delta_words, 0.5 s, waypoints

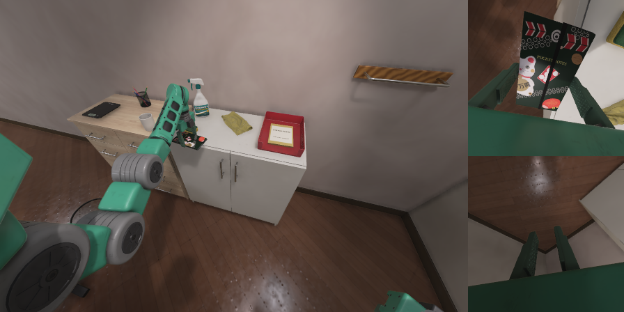R 352 516 -18, 16 98 13, -65 0 76, 30. L -243 540 655, 0 100 0, 41 0 91, 94. Base. Head 62 46. Camera 766, 0 72 70, 100 0 0

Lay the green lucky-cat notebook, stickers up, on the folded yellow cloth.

R right 0 tipaway 0 L right 1 up 1 tipaway 0 close 10 B609602449
